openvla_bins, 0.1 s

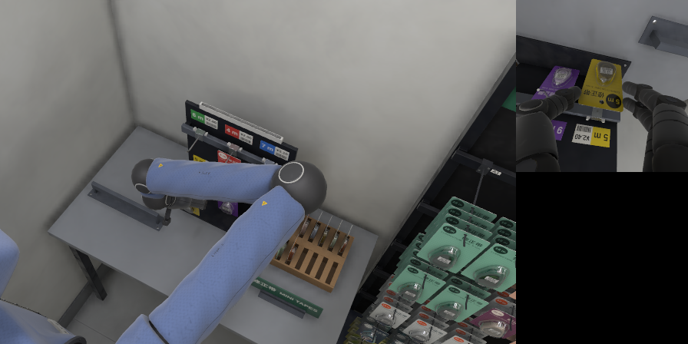R -232 86 1597, 17 8 98, -95 -27 19, 70, tips 0 -47 176, 15 43 177, -15 47 177. Base. Camera 1533, 8 -56 -82

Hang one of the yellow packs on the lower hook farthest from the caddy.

129 126 132 128 128 128 92 128 128 128 128 128 128 128 128 128 128 128 128
